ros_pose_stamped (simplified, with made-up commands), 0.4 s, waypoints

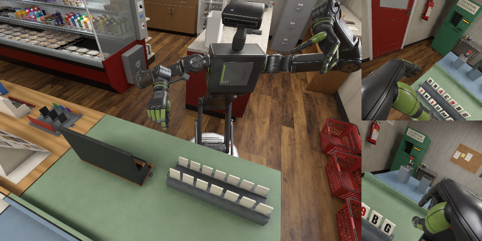R 510 -362 304, 51 15 -85, 86 -18 48, 12, tips 15 27 124, 15 66 125, 6 43 74, -10 40 66, -21 39 60. L 377 144 513, 41 -73 -55, -83 -55 10, 96, tips 15 12 123, 21 -106 124, 4 -106 125, -13 -107 122, -28 -104 102. Base. Camera 959 -305 787, -70 0 -71, -1 100 0
right_pose: {position: {x: 0.5102, y: -0.3617, z: 0.3041}, orientation: {x: 0.727, y: 0.629, z: 0.250, w: 0.116}}
right_gripper: {position: 0.0124}
right_thumb: {thumb_x: 0.0151, thumb_y: 0.0271, thumb_z: 0.1245}
right_index: {index_x: 0.0153, index_y: 0.0657, index_z: 0.1255}
right_middle: {middle_x: 0.0061, middle_y: 0.0431, middle_z: 0.0744}
right_ring: {ring_x: -0.0103, ring_y: 0.0403, ring_z: 0.0663}
right_little: {little_x: -0.0214, little_y: 0.0392, little_z: 0.0597}
left_pose: {position: {x: 0.3767, y: 0.1439, z: 0.5127}, orientation: {x: 0.785, y: -0.396, z: 0.396, w: 0.264}}
left_gripper: {position: 0.0960}
left_thumb: {thumb_x: 0.0150, thumb_y: 0.0120, thumb_z: 0.1231}
left_index: {index_x: 0.0211, index_y: -0.1056, index_z: 0.1242}
left_middle: {middle_x: 0.0040, middle_y: -0.1062, middle_z: 0.1253}
left_ring: {ring_x: -0.0126, ring_y: -0.1069, ring_z: 0.1215}
left_little: {little_x: -0.0282, little_y: -0.1044, little_z: 0.1022}
base: {forward: 0.0000, left: 0.0000, turn_left: 0.000}

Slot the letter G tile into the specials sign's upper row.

right_pose: {position: {x: 0.5799, y: -0.3101, z: 0.2812}, orientation: {x: 0.772, y: 0.591, z: 0.199, w: 0.125}}
right_thumb: {thumb_x: 0.0153, thumb_y: 0.0271, thumb_z: 0.1245}
right_index: {index_x: 0.0151, index_y: 0.0658, index_z: 0.1255}
right_middle: {middle_x: 0.0059, middle_y: 0.0434, middle_z: 0.0739}
right_ring: {ring_x: -0.0101, ring_y: 0.0404, ring_z: 0.0664}
right_little: {little_x: -0.0214, little_y: 0.0387, little_z: 0.0592}
left_pose: {position: {x: 0.3767, y: 0.1443, z: 0.5127}, orientation: {x: 0.785, y: -0.396, z: 0.396, w: 0.264}}
base: {forward: 0.0000, left: 0.0001, turn_left: 0.000}
